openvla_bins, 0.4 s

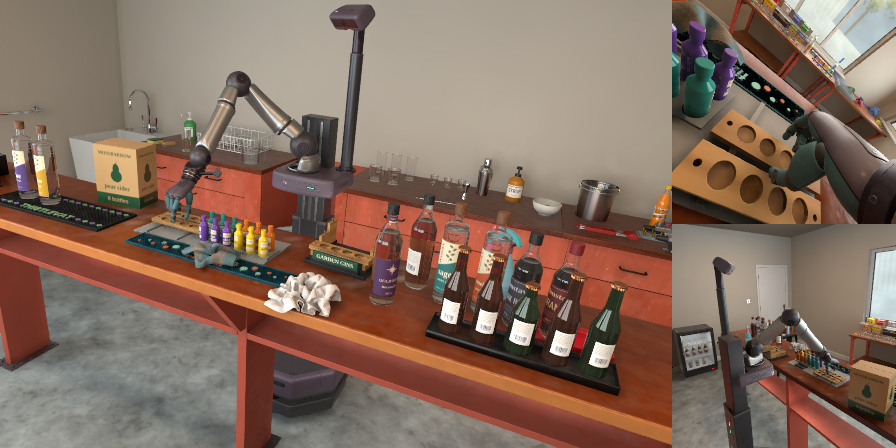R -560 -24 1701, -13 96 26, -39 20 -90, 31, tips 15 16 124, 15 81 125, 6 44 74, -10 40 66, -22 39 59. Base. Camera 674, 9 -93 -35

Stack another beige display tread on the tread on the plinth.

127 126 126 138 130 125 103 128 126 128 128 128 128 128 128 128 128 128 128 128 128 128 128 128 128
